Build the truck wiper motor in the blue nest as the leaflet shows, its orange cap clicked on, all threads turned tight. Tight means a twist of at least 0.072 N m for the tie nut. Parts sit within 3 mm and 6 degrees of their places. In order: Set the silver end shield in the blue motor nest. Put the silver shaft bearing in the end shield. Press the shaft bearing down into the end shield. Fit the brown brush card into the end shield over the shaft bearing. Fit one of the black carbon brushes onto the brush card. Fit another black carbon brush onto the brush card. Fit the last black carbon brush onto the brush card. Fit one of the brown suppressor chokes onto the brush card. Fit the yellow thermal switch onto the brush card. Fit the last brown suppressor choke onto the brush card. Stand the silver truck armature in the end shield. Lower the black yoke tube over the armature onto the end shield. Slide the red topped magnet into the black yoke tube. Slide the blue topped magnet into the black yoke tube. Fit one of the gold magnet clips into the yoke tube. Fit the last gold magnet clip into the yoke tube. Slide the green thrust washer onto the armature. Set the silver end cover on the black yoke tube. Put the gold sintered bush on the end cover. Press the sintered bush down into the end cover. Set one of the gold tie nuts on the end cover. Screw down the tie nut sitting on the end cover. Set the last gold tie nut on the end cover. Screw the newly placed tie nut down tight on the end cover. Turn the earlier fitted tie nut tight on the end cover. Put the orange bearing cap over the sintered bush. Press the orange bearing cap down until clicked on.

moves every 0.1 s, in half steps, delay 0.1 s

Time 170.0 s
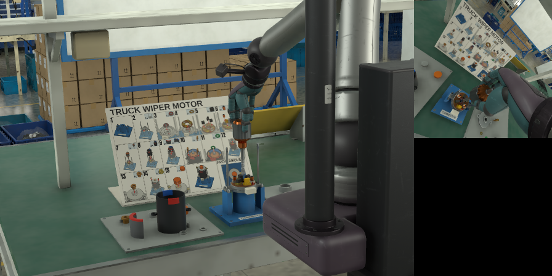C514 R517604700502600501463500593041t515520624i520575625m503576626r487566621l472570610e576506614

R503506497r501497499
hold
R502496499
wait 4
R504496499
hold
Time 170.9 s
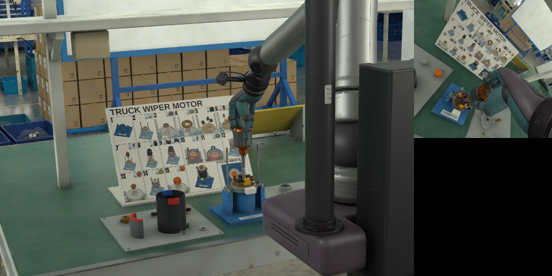C514 R518607700502600501463499593041t515520624i520575625m503576626r487566621l472570610e575506616

hold
hold
R501496504501502502500
R498496509499502504500
R498498509
R498496507
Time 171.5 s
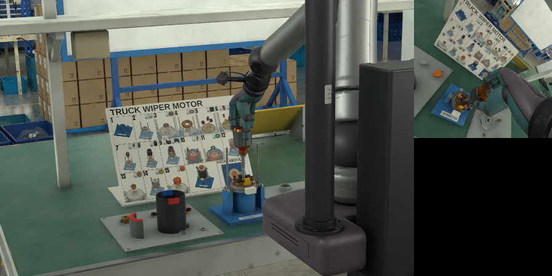C514 R517608701500600501463499593041t515520624i520575625m503576626r487566621l472570610e575507617

hold
R501494502
R501496498
R504496493
R505496488
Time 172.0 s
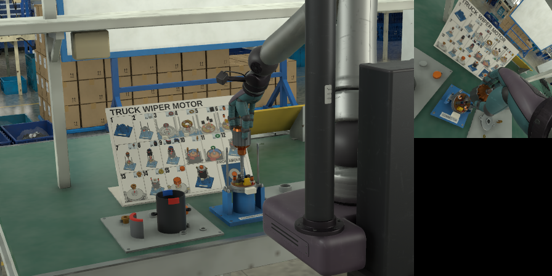C514 R517608702500600501463499593041t515520624i520575625m503576626r487566621l472570610e575507618

R505494488
R504494491
hold
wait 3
R501496498
R501498496
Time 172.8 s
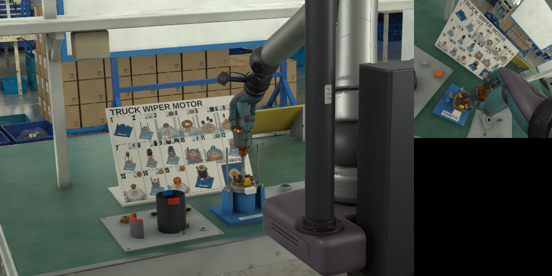C514 R518608700500600501463499593041t515520624i520575625m503576626r487566621l472570610e575507616

hold
R499500498
R499498498
hold
hold
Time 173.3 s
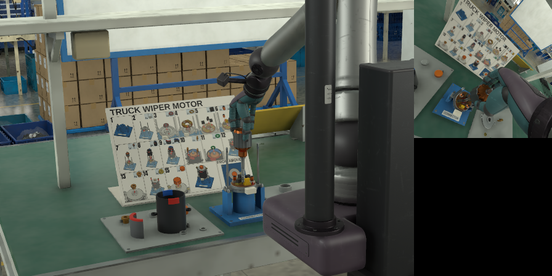C514 R517608700500600501463499593041t515520624i520575625m503576626r487566621l472570610e575507616

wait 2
R502496499
R502498499
R502500499
R501502498t503550477m501478492r500496499
R501504498
R501506498
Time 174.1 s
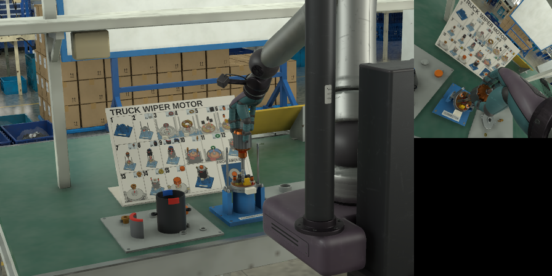C514 R517609700500600501463499593041t514520624i520575625m503576626r487566621l472570610e575507617

R501508498i501467489r501498500
R501506498
hold
Rt506550477i496472491
hold
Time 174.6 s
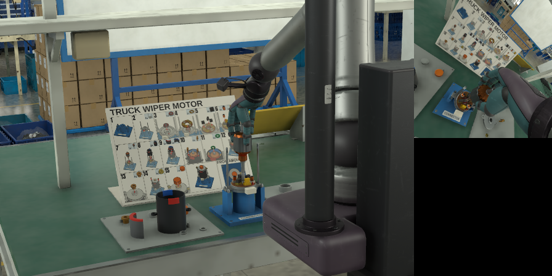C514 R517611700500600501463499593039t511520624i526571626m503577626r487568622l472570610e574507618

hold
R502510499t508550477i495473490
R502526499
R501542498
R501544498e478510525
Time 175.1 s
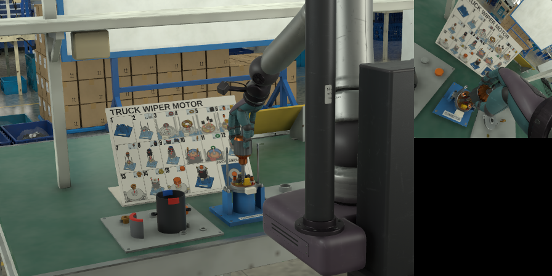C514 R517615700499600501463499593040t512520624i524572626m503576626r487567622l472570610e573507619

R501540498t509550477i496471490m502477491r501497499e475510523
R501532498e476508519
R501520498e480506510
Re491504505
hold
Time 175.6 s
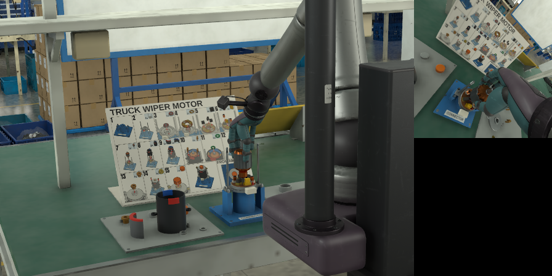C514 R517623700500600501463499593040t514520624i524573626m503576626r487567621l472570610e567509623

hold
hold
R502496499
R502502499
R502506499
R501508498
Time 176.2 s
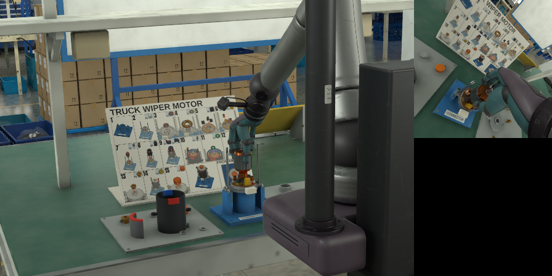C514 R517624700500600501463499593040t514520624i524573626m503576626r487567621l472570610e567509624

R503508497
R503508497t508551476i496470489
R501506498
hold
hold
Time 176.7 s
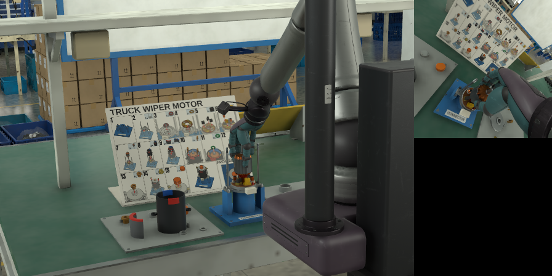C514 R517626700499600501463499593040t516520624i522573626m503575625r487566621l472570610e564510624

hold
R504502499t503540486i499476493m502484495r501499500
Rt501515498i499492499m501494499r500499500
Rt500499500i500501500m500501500r500501500l500501500
Rt500498500i499504500m500503500r500504500l500504500
Rt500496499i499505500m500505500r500506500l500506500
Rt499488499i499511500m501512500r500516500l500513500
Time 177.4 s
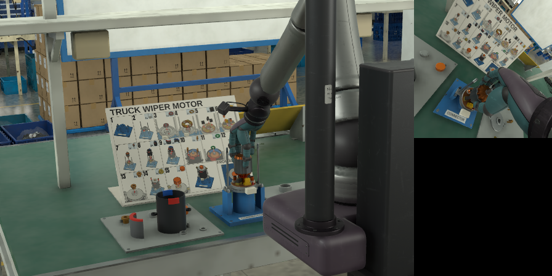C514 R517626700500600501463499593045t516517625i522576626m502577625r487568621l472572610e563510624

Rt499491500i499509500m501508500
Rt499497500i500502499m501501500r501508500
R499494498t499495500i500505499m501504500r501510500l500508499
R500478500t500484500i500517500m500516500r501519500l501515496
R499458498t500482500i500519500m500518500r500516500l501514494
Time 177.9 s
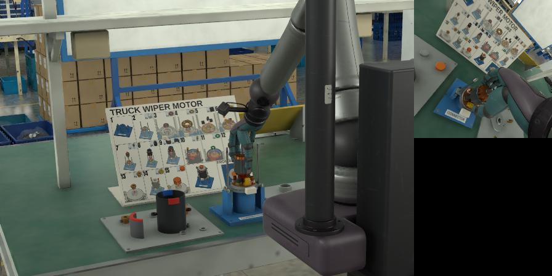C514 R517627700500600501463499593064t515507624i521585625m504586625r487585622l472587610e563510624

R489446490r500511500l500510495
R471446479r500506500
R439462465500502500500
R412478451500506500500l499504498e457492480
R393496442500508500500e441498489
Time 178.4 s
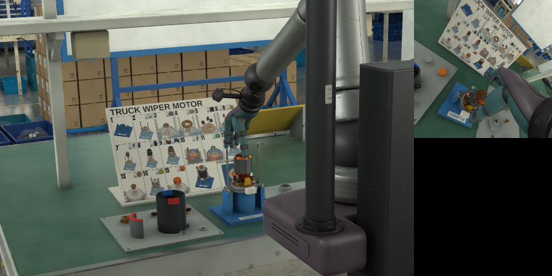C514 R513617697500600501464499593096t515490623i521602625m504604625r488604622l473600605e567508620

R390508438502508499500e437504498
R390522438502506499500e431512506
R393528440500506500500e429518513
R395538441501506502500e427524520
R402546443501506502500
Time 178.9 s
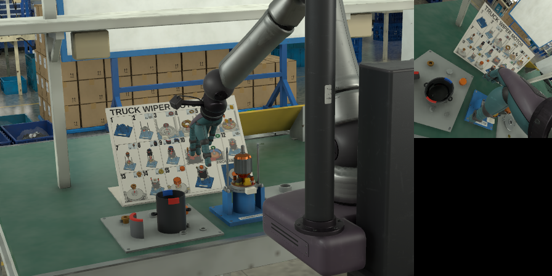C514 R488619684500600501469499595096t515489623i521602625m504604625r488605622l472603603e553509619

R417552452501506502500
R436554463500504500500
R463548477
R482538488
R495522495
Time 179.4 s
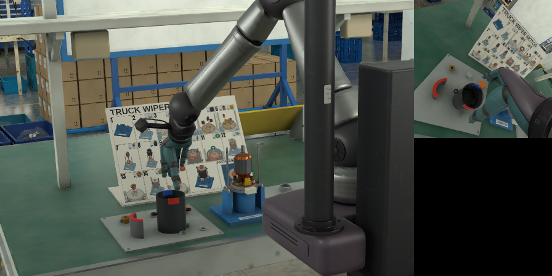C514 R470631674500600501473499596096t515489623i521602625m504604625r488605622l472603603e538516624

R501510498
hold
hold
hold
R502510499500502500500
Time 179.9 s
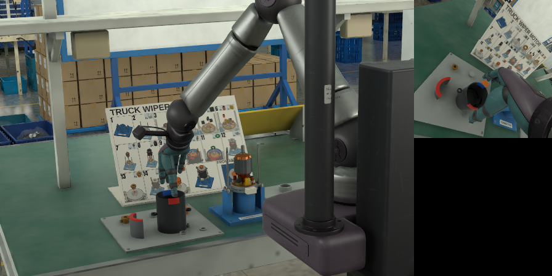C514 R469634673500600501473499596096t515489623i521602625m504604625r488605622l472603603e536517625

R504524499
R503532497
R503532497
R503528497
R504524499
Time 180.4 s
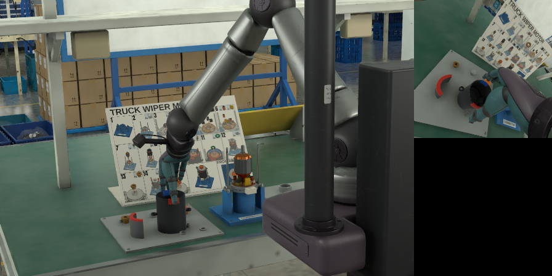C514 R469640673500600501473499596096t515489623i521602625m504604625r488605622l472603603e533519626

R504516499
R502506499
hold
Rt500509501i500497500m500495500r500495500l500496502
Rt500515501i500490500m500488500r500489500l501491504
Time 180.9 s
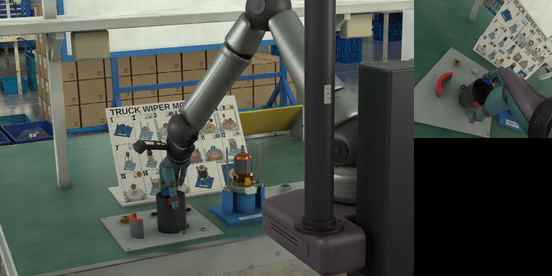C514 R470642673500600501473499596096t515490623i521602626m504604625r488604622l472603603e530521627

Rt500514501i500493500m500488500r500489500
Rt500511500i500507498m500488500r500489500l500495502
Rt500512500r500489500l500487503
Rt500502500i500505499m500500499r500494500l500483503
Rt501520498i500485502m500494499r500502500l500501500
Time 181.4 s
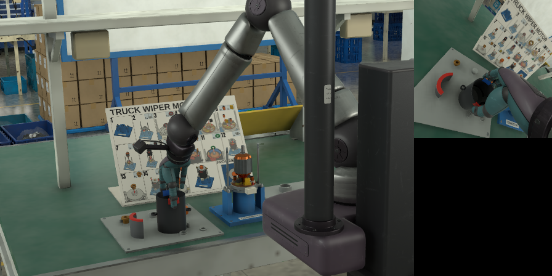C514 R470643673500600501473499596076t515507625i521604625m504592626r488586622l472586609e530521627

Rt502541491i499473502m501487499r500504500
Rt504555482i499467500m501481498
Ri499472499m501479497r500494500
Rt504554481i499470498m501476497l500498501
R504492499t505553480i499469498r500493499
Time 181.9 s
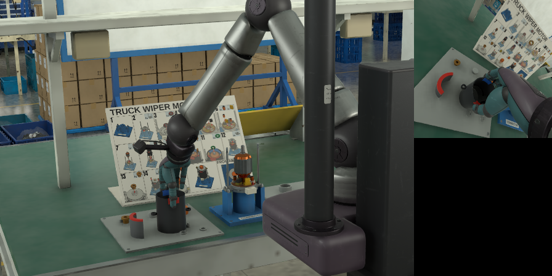C514 R470643673500600501473499596068t516511625i521594626m504594625r487588622l472591608e530521627

R503484497r501493499
R501472498
R502460499t503554480r501499500
R502460499
R502462499
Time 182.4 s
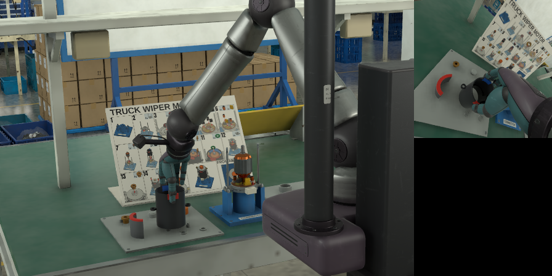C514 R470638673500600501473499596067t517511625i522593626m504593625r487587622l472589609e532519626

R502474499r501494500
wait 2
Rr501497500
hold
R502490499
R502472499t502554480r501494500
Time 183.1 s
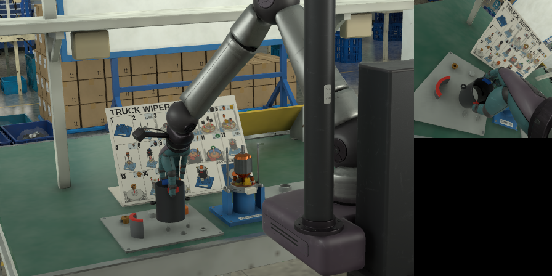C514 R470635673500600501473499596067t517511625i522593626m504593625r487587622l472589609e535517624

R504446499
R509416502
R519394507e563464473
R535386515500498500500
R550388524500496500500
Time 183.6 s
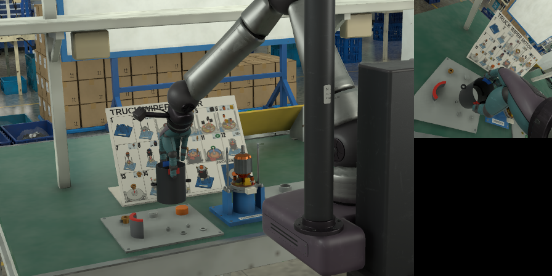C514 R471620674500600501473499596067t516511625i522593626m504593625r487587622l472589609e542513621

R567396532500492500500
R574404536501492502500
R584414542500492500500
R589422545500492500500
R595430547500490500500
